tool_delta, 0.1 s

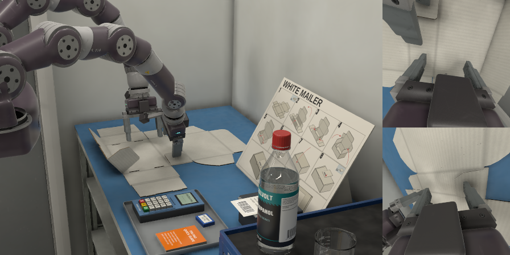R -65 670 1579, -6 86 50, 33 49 -81, 81. L -157 669 1636, 9 96 -26, -94 0 -34, 94. Base. Camera 1494, 0 37 93, 100 1 0

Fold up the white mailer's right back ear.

R487499497495499490507 L489510477500496499500 B500500500
